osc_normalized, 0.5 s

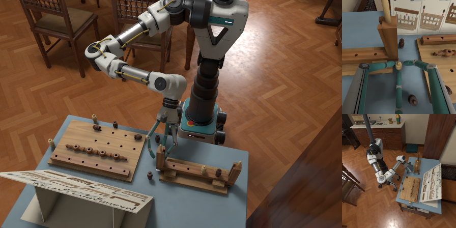R 612 -153 831, 64 -6 -77, -46 -83 -33, 31, tips 0 -22 199, 19 11 199, -19 11 199. Base. Camera 1143 -52 1758, -63 -8 -77, -18 98 5

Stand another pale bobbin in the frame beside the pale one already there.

[0.002, -0.002, -0.001, 0.000, 0.000, 0.000, 0.76, 0.000, 0.023, 0.007, -0.036, -0.019, 0.006, 0.036, -0.018, 0.006, 0.000, 0.000, 0.000]
